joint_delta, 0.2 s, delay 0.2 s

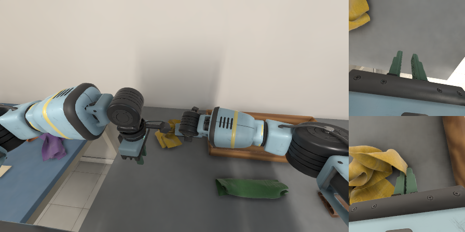R joints 102 10 -99 82 52 -71 81, 595 -4 19, 50 1 -87, 1 -100 0, 2. L joints 103 40 -80 123 87 -97 -8, 393 147 122, 0 0 -100, -100 0 0, 22. Torso joints 452. Base. Head 7 41. Camera 170 10 514, 74 9 -66, 12 -99 0

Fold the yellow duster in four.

R523515499514543499394501 L499488501480491501551517 B500500500
